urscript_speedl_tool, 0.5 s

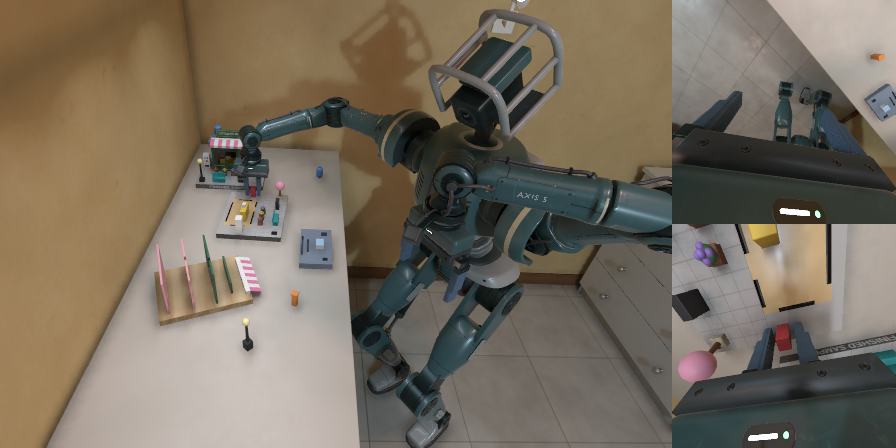R -231 807 1225, 0 100 0, -100 0 0, 28. L 204 514 547, 0 100 0, -53 0 85, 110. Base. Camera 1624, 5 60 80, 100 -7 0

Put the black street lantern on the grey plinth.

speedl(in_tool([-0.002, 0.000, -0.052, 0.00, 0.00, 0.00]), a=5) # right
rq_move(187) # right
speedl(in_tool([0.000, 0.000, 0.000, 0.00, 0.00, 0.00]), a=5) # left
rq_move(0) # left
set_base([0.000, 0.000, 0.000])
